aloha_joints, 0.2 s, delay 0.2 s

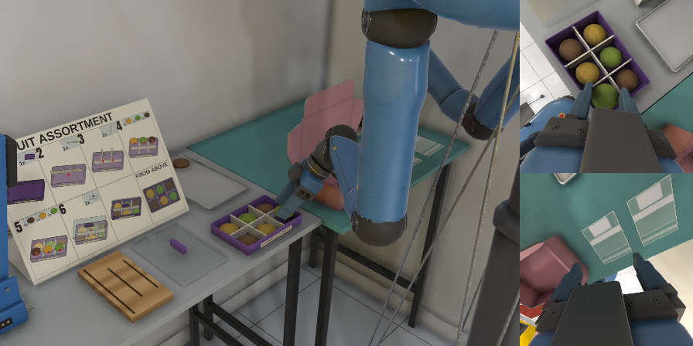R joints 3 21 92 0 -112 -3, 578 -239 127, 0 0 -100, 0 -100 0, 94. L joints -21 -11 110 -35 -94 82, 424 228 50, 24 52 -82, 90 -43 0, 50. Torso joints 728. Base. Camera -625 843 849, 77 -40 -50, -45 -89 3
[-0.371, -0.195, 1.912, -0.618, -1.632, 1.434, 0.53, 0.050, 0.375, 1.606, 0.001, -1.960, -0.049, 1.00, 0.728, 0.000, 0.000, 0.000]

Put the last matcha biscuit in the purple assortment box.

[-0.369, -0.196, 1.881, -0.616, -1.603, 1.462, 0.50, 0.050, 0.376, 1.605, 0.001, -1.959, -0.049, 1.00, 0.728, 0.000, 0.000, 0.000]
